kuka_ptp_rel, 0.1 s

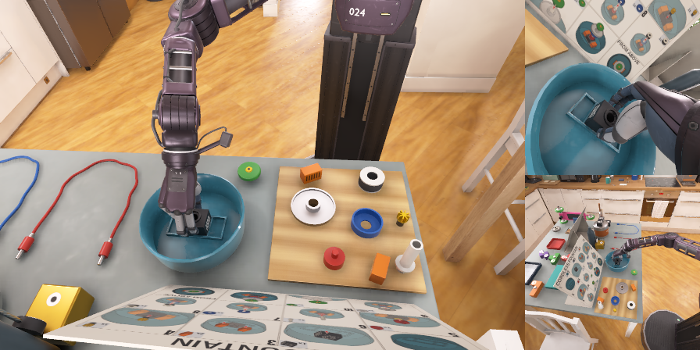R joints 74 43 -82 68 68 -47 17, 647 -238 902, 0 -2 -100, 98 22 0, 39, tips 13 12 105, 20 63 105, 5 63 105, -9 35 47, -18 35 43. Torso joints 675. Base. Camera 922 28 1433, -60 -25 -76, -32 95 -6

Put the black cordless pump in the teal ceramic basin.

PTP_REL {A1 0.43, A2 0.34, A3 0.10, A4 0.83, A5 -0.10, A6 -0.66, A7 0.44}
GRIP(47.2)
SET_thumb({thumb_x 0.2, thumb_y -3.2, thumb_z 0.1})
SET_index({index_x 0.0, index_y 3.5, index_z 0.1})
SET_middle({middle_x 0.0, middle_y 3.4, middle_z 0.1})
